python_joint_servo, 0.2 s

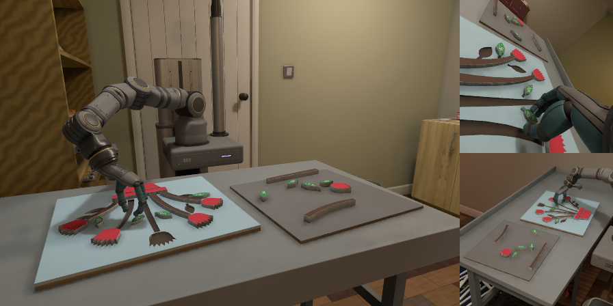R joints 61 74 54 52 -16 65 -83, 546 -247 43, 0 0 -100, 64 77 0, 23, tips 12 22 104, 17 58 106, 3 57 105. Torso joints 522. Base. Camera 1211 -233 329, -92 32 -24, 33 94 -2
arm.servo_j([1.059, 1.291, 0.942, 0.906, -0.273, 1.131, -1.454])
arm.gripper.move(0.023)
arm.move_thumb(0.012, 0.022, 0.104)
arm.move_index(0.017, 0.058, 0.106)
arm.move_middle(0.003, 0.057, 0.105)
torso.move(0.522)
base.move(0.000, 0.000, 0.000)

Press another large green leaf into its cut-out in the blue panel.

arm.servo_j([1.061, 1.263, 0.948, 0.906, -0.266, 1.153, -1.439])
